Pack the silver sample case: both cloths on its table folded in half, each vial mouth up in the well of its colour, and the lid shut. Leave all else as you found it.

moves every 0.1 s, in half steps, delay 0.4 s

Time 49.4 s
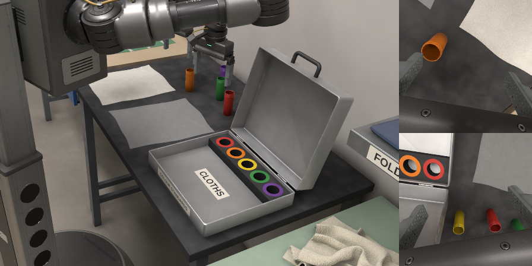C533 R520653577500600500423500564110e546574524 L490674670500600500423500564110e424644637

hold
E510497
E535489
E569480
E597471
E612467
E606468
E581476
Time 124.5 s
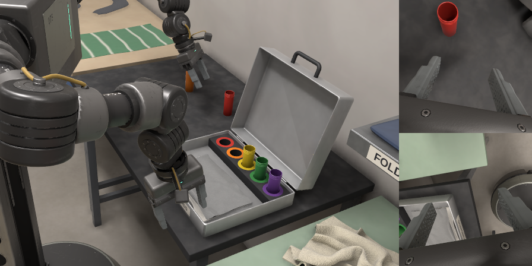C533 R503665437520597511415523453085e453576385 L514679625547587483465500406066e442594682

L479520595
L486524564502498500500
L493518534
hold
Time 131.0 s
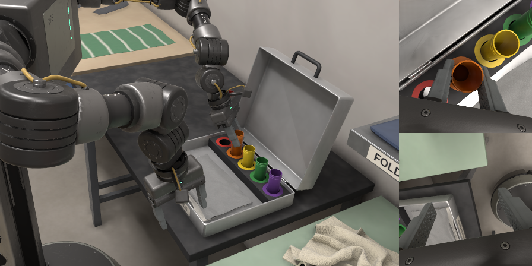C533 R503665437520597511415523453085e453577385 L543690545547587483466500406032e501601611

L500510502
hold
hold
hold
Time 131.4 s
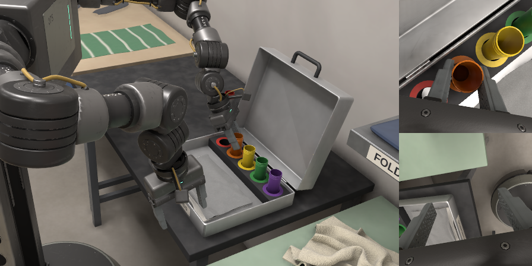C533 R503665437520597511415523453085e453577385 L543693545547587483466500406032e500604611

L498500500500500500514
hold
L500500500
hold
hold
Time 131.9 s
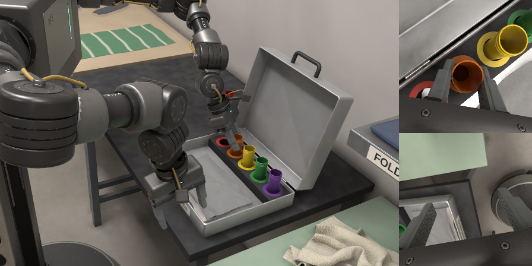C533 R503665437520597511415523453085e453577385 L543694545547587483466500406032e500604611

hold
L498492500
L492462502
L484434514
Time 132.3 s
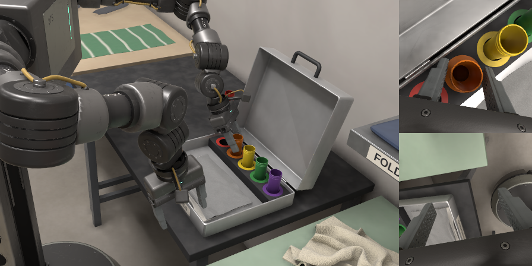C533 R503665437520597511415523453085e453577385 L543694545547587483466500406046e500604611

L471424543e494440550
L458436575e482442577
L453460601500498502500
L456484617500498502520
L466496625
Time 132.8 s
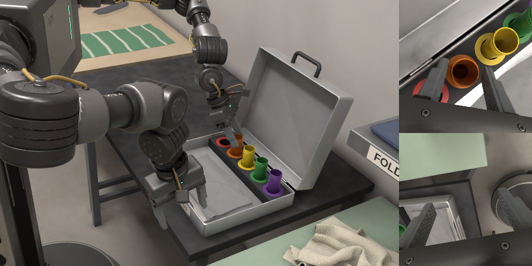C533 R503665437520597511415523453085e453577385 L541685547547586483466500406046e500597616

L476500629
L488500630500498500500
L500502628e423498606
L516502628e421498592
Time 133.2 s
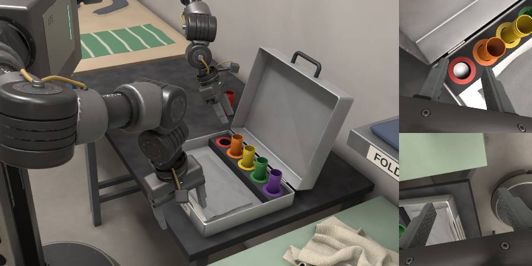C533 R503665437520597511415523453085e453577385 L533678563547587483467500406046e495592631

L532502623500498500500
L540506619
L545508607
L539518585
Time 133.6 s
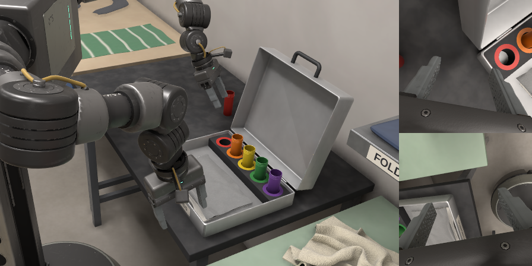C533 R503665437520597511415523453085e453576385 L531678592547587484468500405066e477592659

L528524557
L515520532
hold
hold
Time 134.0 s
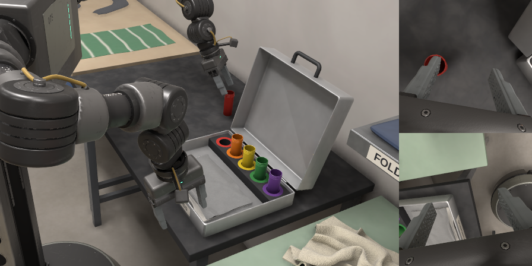C533 R503665437520597511415523453085e453576385 L538679612547587484468500405066e468594667

hold
hold
L500504500500500500486
L498528498
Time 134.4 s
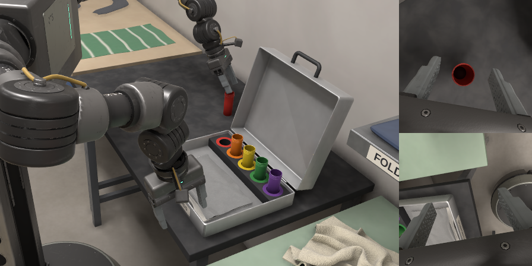C533 R503665437520597511415523453085e453576385 L541683620547587484468500405066e466596668

L498554498
L498566498
L498558500e510526490
L498534500
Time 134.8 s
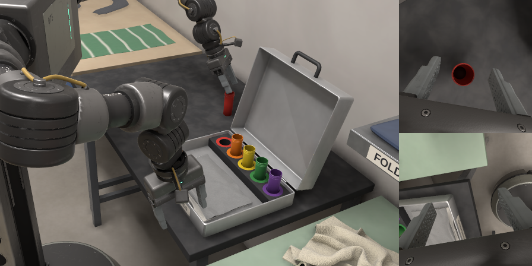C533 R503665437520597511415523453085e453576385 L541683620547587484468500405059e467597668

L500512500500500500460
L500500500500498500460
L500498500500500500462
L500500500500500500500
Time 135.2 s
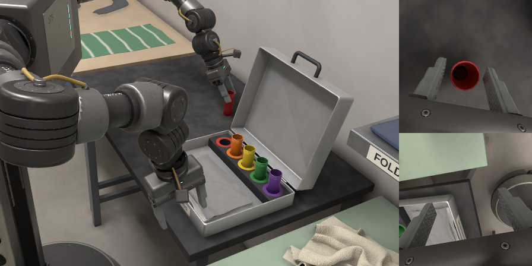C533 R503665437520597511415523453085e453576385 L541694620547587484468500405052e468601666

L500500500
hold
hold
hold
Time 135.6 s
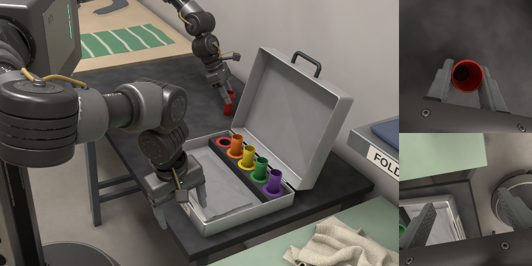C533 R503665437520597511415523453085e453576385 L541696619547587484469500405033e469602666

L500494500
L500462498
L496426492
L485406468
L470412439
L457440405500502500500e529466477
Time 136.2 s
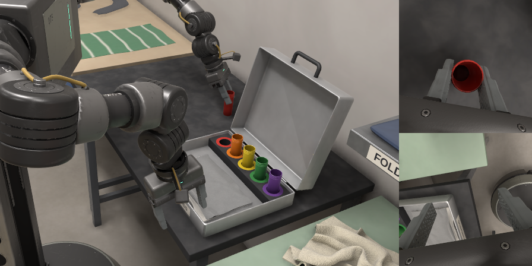C533 R503665437520597511415523453085e453576385 L541695619547587485469500405033e468601666

L450472381e553476454
L456492367
L468496363500502502500
L484498360500504502500
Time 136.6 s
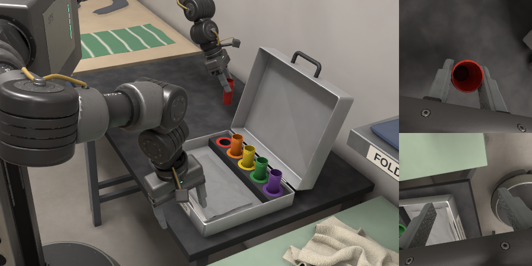C533 R503665437520597511415523453085e453577385 L537678612548587484469500405033e469593666

L502500360e584496377
L524508369500502500500e576500374
L537518387e559510386
L530534425e532524423
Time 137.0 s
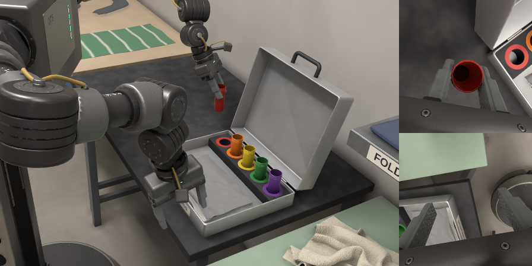C533 R503665437520597511415523453085e453577385 L529676586547587484467500405033e484591650

L517544463
L506534492
hold
hold
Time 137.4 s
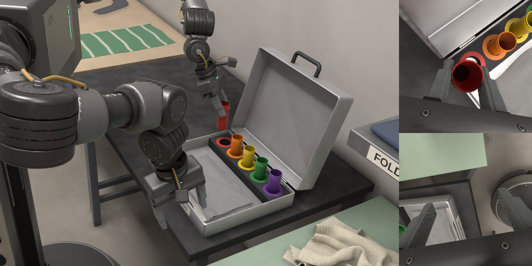C533 R503665437520597511415523453085e453576385 L534678561546587483466500406033e496592628

hold
hold
L500502500
L500504502
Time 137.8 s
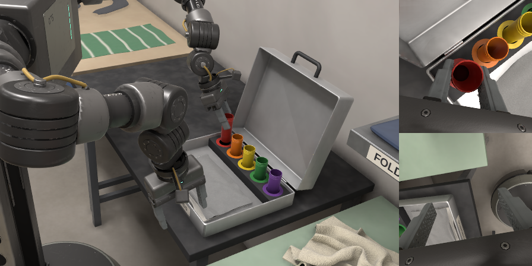C533 R503665437520597511415523452085e453577385 L535684559547587483466500406033e497596626

L498508502
L498510500
L500512500
L500512500
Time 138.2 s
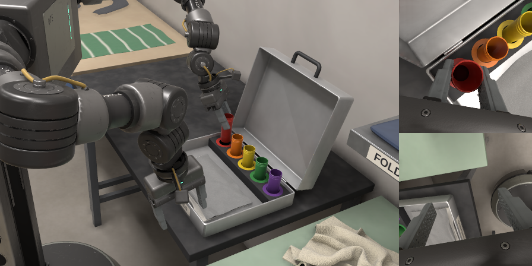C533 R503665437520597511415523453085e453577385 L535684559547587483466500406033e497596626

L500512500
L500512500
L500512500
L500512500
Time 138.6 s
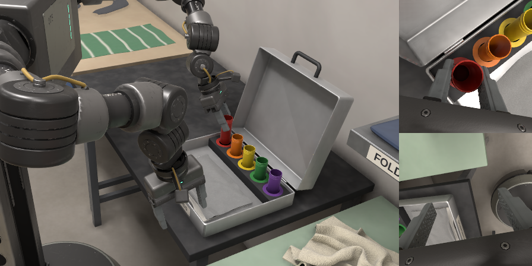C533 R503665437520597511415523453085e453577385 L535686559547587483466500406033e497598626

L498512500
L498512500
L500512500
L500512500
